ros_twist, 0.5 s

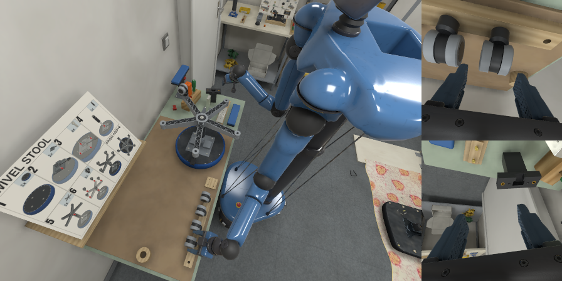R 366 -429 263, 23 -52 -82, 91 41 0, 72. L 348 552 112, 67 -6 -74, 7 100 -1, 68. Base. Camera 310 678 1129, 7 -57 -82, -97 -22 7

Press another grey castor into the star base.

right_twist: {linear: {x: 0.000, y: 0.000, z: 0.000}, angular: {x: 0.00, y: 0.00, z: 0.00}}
right_gripper: {position: 0.072}
left_twist: {linear: {x: -0.005, y: 0.004, z: -0.019}, angular: {x: 0.02, y: 0.00, z: 0.00}}
left_gripper: {position: 0.068}
cmd_vel: {linear: {x: 0.000, y: 0.000}, angular: {z: 0.000}}
